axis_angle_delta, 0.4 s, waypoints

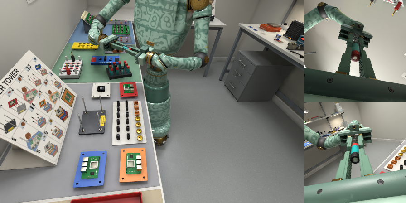R 402 -23 1094, 0 100 -1, 100 0 -7, 17. L 402 24 1093, 0 -100 0, 99 0 -17, 17. Base. Camera 1097 549 1488, -67 -34 -65, -52 85 9

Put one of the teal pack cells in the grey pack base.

right position: 0.0 0.0 0.0; gripper: 1.1
left position: 0.0 0.1 0.0; rotation: -0.33 -0.71 -0.62 0.1; gripper: 2.8
base: 0.0 0.0 0.0
